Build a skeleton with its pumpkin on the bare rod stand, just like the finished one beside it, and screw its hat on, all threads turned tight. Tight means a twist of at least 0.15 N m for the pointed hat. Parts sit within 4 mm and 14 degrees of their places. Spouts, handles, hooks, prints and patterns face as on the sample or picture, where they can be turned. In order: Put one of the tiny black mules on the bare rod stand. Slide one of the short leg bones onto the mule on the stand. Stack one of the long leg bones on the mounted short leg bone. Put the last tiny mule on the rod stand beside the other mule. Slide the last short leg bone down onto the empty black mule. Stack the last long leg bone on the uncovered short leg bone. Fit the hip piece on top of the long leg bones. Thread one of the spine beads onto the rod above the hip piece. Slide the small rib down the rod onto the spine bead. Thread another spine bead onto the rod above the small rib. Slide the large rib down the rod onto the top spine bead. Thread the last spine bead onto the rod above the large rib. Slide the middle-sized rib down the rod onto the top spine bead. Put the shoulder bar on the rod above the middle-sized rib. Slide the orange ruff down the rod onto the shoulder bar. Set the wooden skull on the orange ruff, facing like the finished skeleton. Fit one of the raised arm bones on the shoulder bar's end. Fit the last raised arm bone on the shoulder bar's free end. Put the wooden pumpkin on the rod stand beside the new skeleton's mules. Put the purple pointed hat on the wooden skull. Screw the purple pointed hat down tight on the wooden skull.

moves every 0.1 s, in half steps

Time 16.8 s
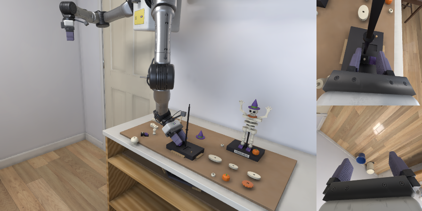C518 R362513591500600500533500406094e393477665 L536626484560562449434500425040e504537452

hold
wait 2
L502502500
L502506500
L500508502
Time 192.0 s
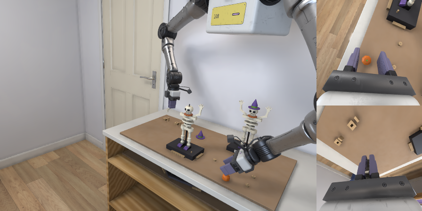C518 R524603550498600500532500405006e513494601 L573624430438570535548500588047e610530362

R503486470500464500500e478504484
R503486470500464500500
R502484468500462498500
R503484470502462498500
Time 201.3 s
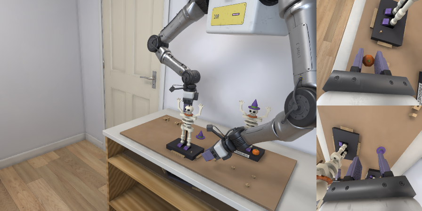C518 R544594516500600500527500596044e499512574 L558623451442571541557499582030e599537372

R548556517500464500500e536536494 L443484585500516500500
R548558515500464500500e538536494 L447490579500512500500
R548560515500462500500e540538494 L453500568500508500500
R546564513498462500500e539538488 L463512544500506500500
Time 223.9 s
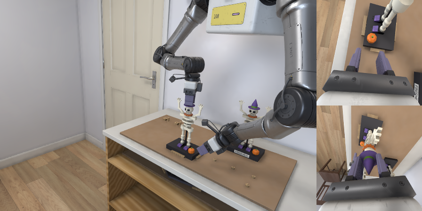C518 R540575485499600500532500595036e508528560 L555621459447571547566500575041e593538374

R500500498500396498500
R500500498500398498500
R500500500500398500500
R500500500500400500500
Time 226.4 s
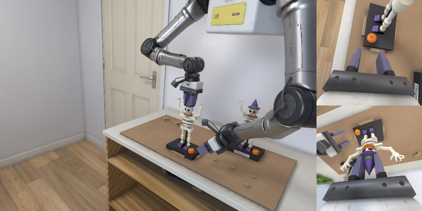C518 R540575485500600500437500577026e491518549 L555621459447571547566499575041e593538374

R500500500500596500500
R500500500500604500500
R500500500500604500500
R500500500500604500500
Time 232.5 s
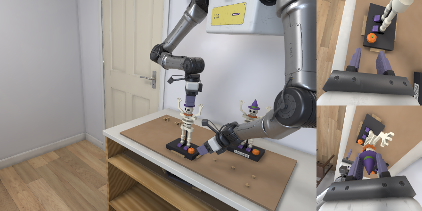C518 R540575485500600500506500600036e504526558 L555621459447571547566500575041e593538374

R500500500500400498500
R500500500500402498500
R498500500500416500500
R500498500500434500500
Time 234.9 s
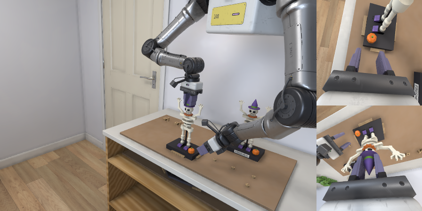C518 R540575485500600500437500578026e493520551 L555621459447571547566499575041e593538374

R500500500500594500500
R500500500500600500500
R500500500500602500500
R500500500500602500500
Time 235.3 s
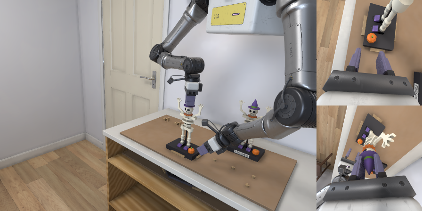C518 R540575485500600500512500599026e505527558 L555621459447571547566499575041e593538374

R500500500500600500500
R500500500500600500500
R500500500500600500500
R500500500500600500500
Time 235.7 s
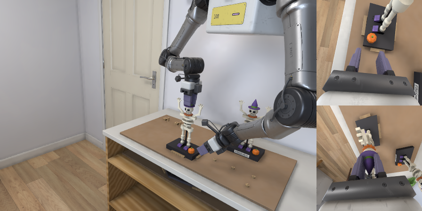C518 R540575484500600500577500564026e518532563 L555621459447571547566499575041e593538374

R500500500500602500500e560520513
R500500500500602500500
R500500500500600500500
R500500500500600500500
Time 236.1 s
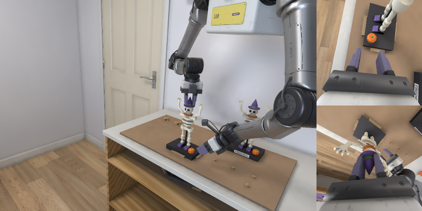C518 R540575484500600500600500493026e532537565 L555621459447571547566499575041e593538374

R500500500500602500500
R500500500500602500500
R500500500500600500500
R500500500500600500500
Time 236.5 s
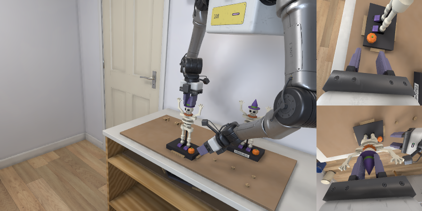C518 R540575484500600500573500432026e550540565 L555621459447571547566499575041e593538374

R500500500500602500500
R500500500500600500500e584506478
R500500500500600500500
R500500500500600500500
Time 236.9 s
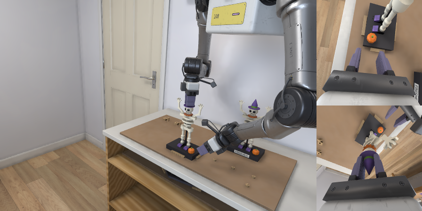C518 R540575484501600500497500400026e569542560 L555621459447571547566499575041e593538374

R502500500500602502500
R500500500500602502500e589492452
R500500500500600500500
R500500500500600500500
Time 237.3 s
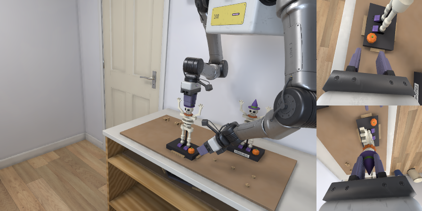C518 R540575484500600500428500431026e589540549 L555621459447571547566499575041e593538374

R500500500500598500500e579478431
R500500500500582500500
R500500500500564500510
R500500500500536500500
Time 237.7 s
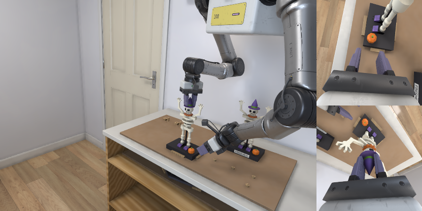C518 R540576484500600500401500486026e604535535 L555621459447571547566499575041e593538374

hold
hold
R500500498500500500500
hold
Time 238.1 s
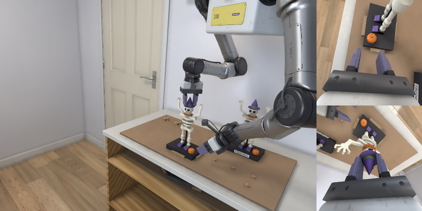C518 R540576485500600500400500492036e605535534 L555621459447571547566499575041e593538374

hold
hold
R500500500500494500500
R500500500500474500500
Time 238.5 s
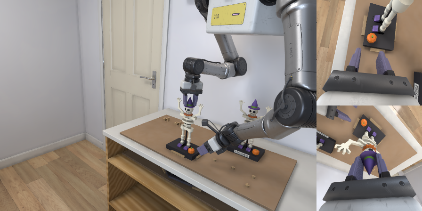C518 R540576484500600500401500488036e605535534 L555621459447571547566499575041e593538374

R500500500500448500500e459516547
R500500500500422500500
R500500502500406500500e422524573
R500500500500400500500
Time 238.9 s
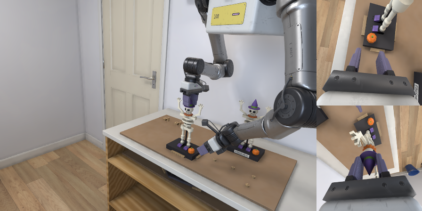C518 R540576484500600500420500440036e592539546 L555621459447571547566499575041e593538374

R500500500500398498500
R500500500500396498500e404510557
R500500502500396500500
R498500502500398500500
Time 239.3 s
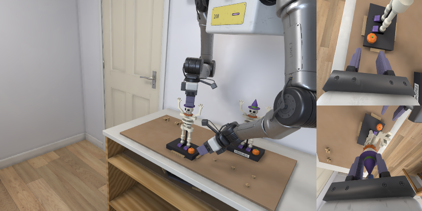C518 R540576485499600500495500400036e572542559 L555621459447571547566500575041e593538374

R500500498500398498500
R500500498500398498500
R500500500500398498500e404492523
R500500500500398500500
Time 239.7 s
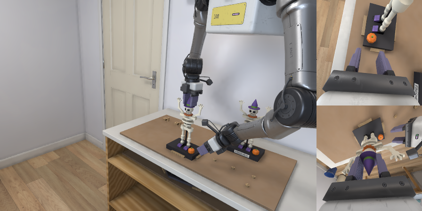C518 R540576484500600500559500419036e552541564 L555621459447571547566499575041e593538374

R498500500500398500500
R500500500500398498500
R500500500500398498500
R500500500500398500500
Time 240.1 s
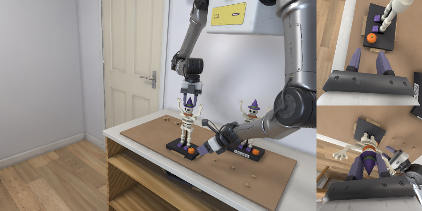C518 R540576485500600500600500493036e534537566 L555621459447571547566500575041e593538374

R500500498500398500500
R500498498500398498500
R500500500500398498500
R500500500500398500500
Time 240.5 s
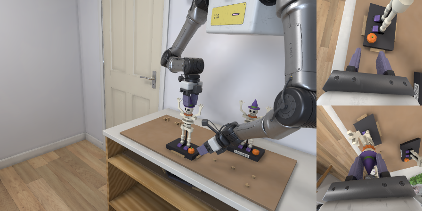C518 R540576485500600500576500565036e519533563 L555621459447571547566500575041e593538374

R500500500500396500500
R500498500500396500500
R500500500500398500500
R500500498500398498500
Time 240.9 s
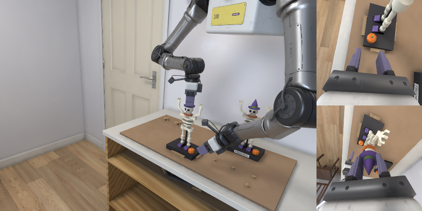C518 R540576485500600500509500600036e505527558 L555621459447571547566500575041e593538374

R500500498500400498500
R498500500500416500500
R500500502500436500500
R500500500500464500500
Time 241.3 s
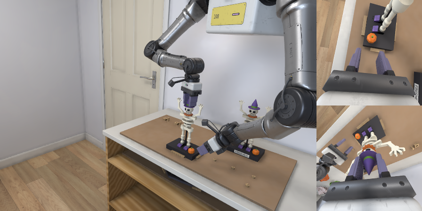C518 R540576485500600500453500588036e495521553 L555621459447571547566500575041e593538374

R500498500500488500500
hold
R500500500
R500500498500500500485
hold
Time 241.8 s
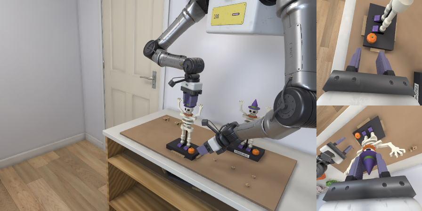C518 R540576485500600500451500587036e495521552 L555621459447571547566499575041e593538374

hold
hold
hold
hold
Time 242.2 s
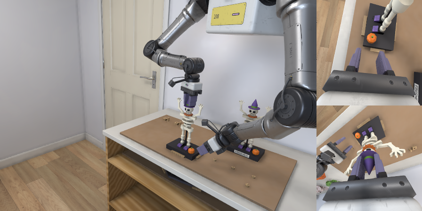C518 R540575485500600500451500587027e495521552 L555621459447571547566499575041e593538374

hold
R500500500500500500492
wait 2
R500500500500504500500
R500500500500526500500
R500500500500554500500
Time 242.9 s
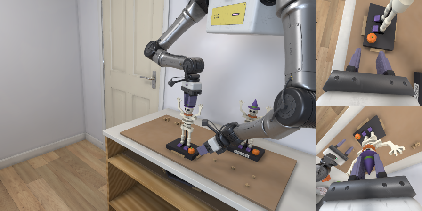C518 R540576485500600500464500593027e496522553 L555621459447571547566499575041e593538374

R500500500500580500500
R500500500500596500500
R500500500500602500500
R500500500500604500500
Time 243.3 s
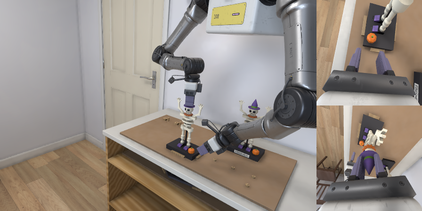C518 R540576484500600500534500594027e507528559 L555621459447571547566499575041e593538374

R500500500500604500500
R500500500500604500500
R500500500500606500500
R500500500500606500500e562522513
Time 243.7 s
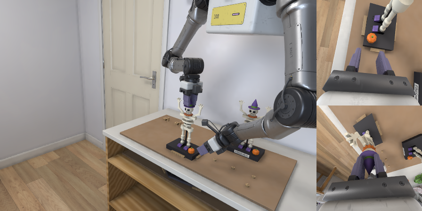C518 R540576484500600500591500541027e521534564 L555621459447571547566499575041e593538374

R500500500500604500500
R500500500500604500500
R500500500500604500500
R500500500500604500500
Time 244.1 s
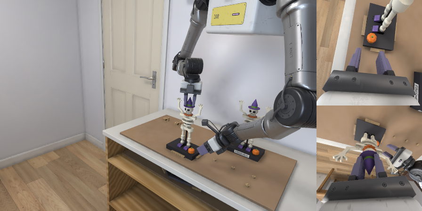C518 R540576484500600500594500465027e536538566 L555621459447571547566499575041e593538374

R500500500500604500500
R500500500500606500500
R500500500500606500500
R500502500500606500500
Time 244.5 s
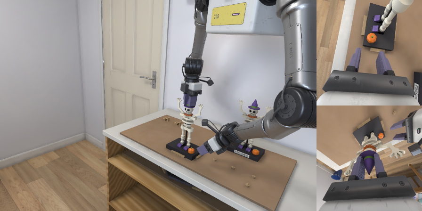C518 R540576484500600500541500409026e555541564 L555621459447571547566499575041e593538374

R500502500500606500500e590504476
R500502500500606502504
R500502500500604502500
R500502500500606500500e595496453
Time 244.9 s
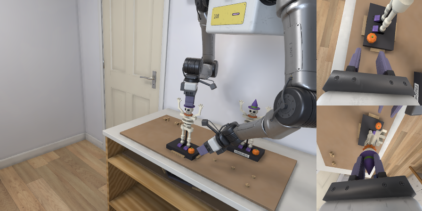C518 R540576484500600500474500404026e575542557 L555621459447571547566499575041e593538374

R500500500500606500500
R500500500500604500490
R502500500500590502490e576482443
R502500500500570502490
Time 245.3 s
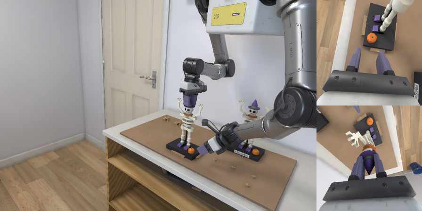C518 R540576485500600500412500452026e594539545 L555621459447571547566500575041e593538374

R502500500500538500500
R502500498500514500504
hold
hold
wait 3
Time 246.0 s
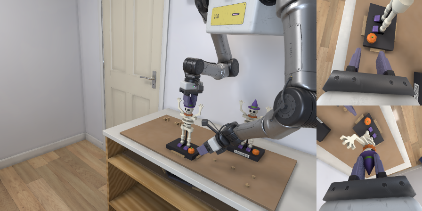C518 R540576485500600500408500462026e598538542 L555621459447571547566499575041e593538374

hold
R500500500500502500512
hold
R500500500
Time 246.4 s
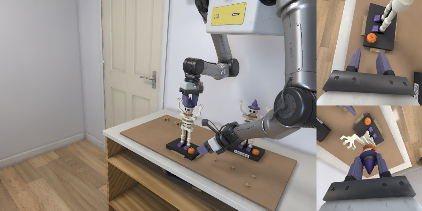C518 R540576485500600500407500462038e598538542 L555621459447571547566499575041e593538374

hold
R500490498 L504494496
R500474500 L513482488
R498458502 L524466479
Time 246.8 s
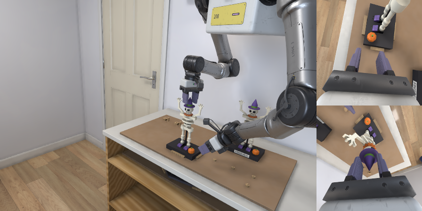C518 R540572485500600500407500462038e598538541 L557618457447571547566500575041e594537372

R497448508e494504497 L535448470
R492452521e491504507 L540438463
R487470542e493500523 L540436463
R479494565e495494545 L535444470
